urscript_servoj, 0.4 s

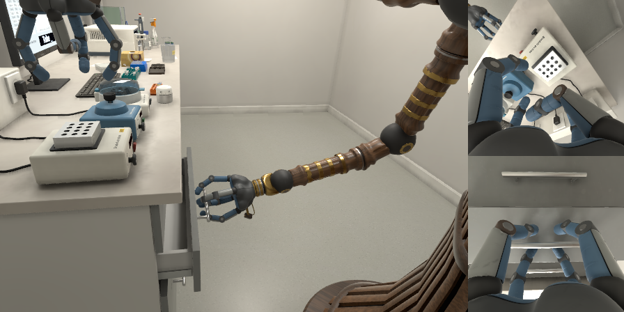R joints 51 16 -99 76 -20 5 -9, 663 154 36, 67 71 -22, -41 59 69, 49, tips 0 -34 179, 35 0 179, 0 35 179, -39 -3 180. L joints -22 98 85 87 -96 -95 -109, 720 471 506, 2 -2 -100, -73 68 -2, 15, tips 0 -35 122, 60 0 179, 0 -69 179, -60 0 178. Torso joints 322. Camera 94 798 640, 51 -74 -45, -81 -58 3
servoj([0.8815, 0.2844, -1.7286, 1.3244, -0.3467, 0.0804, -0.1617]) # right
rq_move(190) # right
set_thumb([0.000, -0.034, 0.179]) # right
set_index([0.035, 0.000, 0.179]) # right
set_middle([0.000, 0.035, 0.179]) # right
set_ring([-0.039, -0.003, 0.180]) # right
servoj([-0.3791, 1.7099, 1.4863, 1.5229, -1.6790, -1.6655, -1.9035]) # left
rq_move(235) # left
set_thumb([0.000, -0.035, 0.122]) # left
set_index([0.060, 0.000, 0.179]) # left
set_middle([0.000, -0.069, 0.179]) # left
set_ring([-0.060, 0.000, 0.178]) # left
set_torso([0.322])

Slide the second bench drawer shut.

servoj([0.5551, 0.2581, -1.3882, 1.2405, -0.3435, 0.0563, -0.1895]) # right
set_ring([-0.041, 0.001, 0.181]) # right
servoj([-0.3778, 1.7096, 1.4867, 1.5206, -1.6790, -1.6663, -1.9022]) # left
rq_move(234) # left
set_thumb([0.000, -0.034, 0.122]) # left
set_middle([0.000, -0.070, 0.179]) # left
set_ring([-0.060, 0.000, 0.179]) # left
